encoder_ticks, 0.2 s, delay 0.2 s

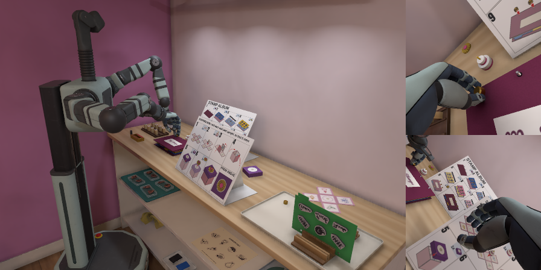R joints 93 54 94 133 42 21 -68, 439 -43 238, 22 26 -94, 60 72 34, 25, tips 13 21 104, 18 58 105, 3 58 105, -10 58 102. L joints 121 24 4 118 40 29 42, 429 386 49, 1 0 -100, -57 -82 -1, 9, tips 12 -33 105, 17 -57 107, 3 -53 106, -8 -34 56. Torso joints 776. Base. Camera 547 -1398 690, 3 94 -34, 100 -3 0
3103,2659,3119,3566,2528,2287,1274,25,13,21,104,18,58,105,3,58,105,-10,58,102,3429,2325,2097,3392,2498,2373,2520,9,12,-33,105,17,-57,107,3,-53,106,-8,-34,56,776,0,0,2048

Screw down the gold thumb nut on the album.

3103,2659,3119,3565,2528,2287,1273,25,13,21,105,18,58,105,3,58,105,-10,58,102,3505,2447,1932,3422,2099,2464,1909,0,12,-48,99,17,-50,106,4,-46,104,-8,-34,56,776,0,0,2048
